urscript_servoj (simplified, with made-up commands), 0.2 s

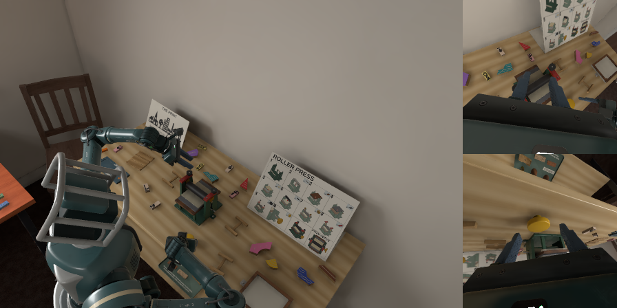R joints 87 23 -105 129 -137 57 -117, 341 61 63, 32 52 -79, -85 53 1, 77. L joints 91 80 -65 128 -96 70 30, 451 275 281, 66 -25 -71, -35 -94 1, 38. Torso joints 356. Base. Camera 125 -671 1298, 35 63 -69, 90 -44 5
right: servoj([1.5099, 0.4063, -1.8405, 2.2472, -2.3889, 0.9916, -2.0470])
right: rq_move(77)
left: servoj([1.5815, 1.3971, -1.1335, 2.2293, -1.6677, 1.2290, 0.5314])
left: rq_move(166)
set_torso([0.356])
set_base([0.000, 0.000, 0.0000])

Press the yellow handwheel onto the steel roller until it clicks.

right: servoj([1.4915, 0.3888, -1.8545, 2.1897, -2.3851, 0.9457, -2.0849])
